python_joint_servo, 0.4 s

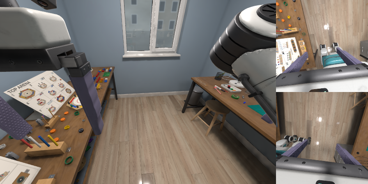R joints 118 -11 83 99 61 97 88, 330 -501 357, 0 0 -100, 0 -100 0, 128. L joints 149 38 -100 114 -37 97 -105, 274 132 438, 0 0 -100, 0 -100 0, 128. Torso joints 381. Base. Head -4 34. Camera 158 -7 590, 83 -5 -55, -6 -100 0
right.servo_j([2.054, -0.186, 1.450, 1.728, 1.065, 1.689, 1.540])
right.gripper.move(0.128)
left.servo_j([2.593, 0.662, -1.737, 1.982, -0.651, 1.695, -1.830])
left.gripper.move(0.128)
torso.move(0.381)
base.move(0.000, 0.000, 0.000)
head.move(-0.062, 0.588)

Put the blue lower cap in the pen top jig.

right.servo_j([2.054, -0.190, 1.450, 1.730, 1.065, 1.689, 1.541])
left.servo_j([2.593, 0.665, -1.737, 1.984, -0.650, 1.696, -1.831])
base.move(0.052, 0.006, 0.211)
